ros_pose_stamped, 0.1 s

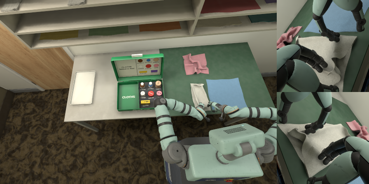R 421 -153 27, 0 6 -100, 88 47 2, 37, tips 13 14 105, 18 64 105, 3 64 105. L 419 -58 27, 0 -6 -100, -88 47 -2, 38, tips 13 -14 105, 18 -65 105, 3 -65 105. Base. Camera 94 363 1209, 40 5 -92, -3 -100 -7
right_pose: {position: {x: 0.4206, y: -0.1529, z: 0.0273}, orientation: {x: -0.512, y: -0.858, z: -0.023, w: 0.016}}
right_gripper: {position: 0.0374}
right_thumb: {thumb_x: 0.0127, thumb_y: 0.0143, thumb_z: 0.1045}
right_index: {index_x: 0.0180, index_y: 0.0645, index_z: 0.1053}
right_middle: {middle_x: 0.0034, middle_y: 0.0642, middle_z: 0.1051}
left_pose: {position: {x: 0.4185, y: -0.0582, z: 0.0272}, orientation: {x: 0.516, y: -0.856, z: 0.023, w: 0.015}}
left_gripper: {position: 0.0383}
left_thumb: {thumb_x: 0.0127, thumb_y: -0.0140, thumb_z: 0.1046}
left_index: {index_x: 0.0179, index_y: -0.0647, index_z: 0.1054}
left_middle: {middle_x: 0.0032, middle_y: -0.0650, middle_z: 0.1054}
base: {forward: 0.0000, left: 0.0000, turn_left: 0.000}

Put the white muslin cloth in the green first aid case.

right_pose: {position: {x: 0.4208, y: -0.1530, z: 0.0191}, orientation: {x: -0.512, y: -0.858, z: -0.023, w: 0.016}}
right_gripper: {position: 0.0367}
right_thumb: {thumb_x: 0.0126, thumb_y: 0.0145, thumb_z: 0.1045}
right_index: {index_x: 0.0180, index_y: 0.0639, index_z: 0.1053}
right_middle: {middle_x: 0.0034, middle_y: 0.0641, middle_z: 0.1051}
left_pose: {position: {x: 0.4190, y: -0.0583, z: 0.0177}, orientation: {x: 0.516, y: -0.856, z: 0.024, w: 0.016}}
left_gripper: {position: 0.0379}
left_thumb: {thumb_x: 0.0127, thumb_y: -0.0137, thumb_z: 0.1046}
left_index: {index_x: 0.0179, index_y: -0.0652, index_z: 0.1054}
left_middle: {middle_x: 0.0032, middle_y: -0.0653, middle_z: 0.1054}
